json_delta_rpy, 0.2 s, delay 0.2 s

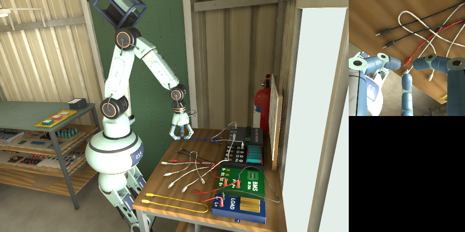R 354 10 122, 0 -1 -100, 25 -97 1, 24, tips 0 -20 132, 17 10 132, -17 10 132. Base. Camera 714 -1019 711, -33 86 -39, 94 32 -9

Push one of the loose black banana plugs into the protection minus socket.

{"arm": {"position": {"x": -5.3, "y": 4.1, "z": -4.7}, "rotation": {"roll": -0.2, "pitch": -0.1, "yaw": -10.6}}}
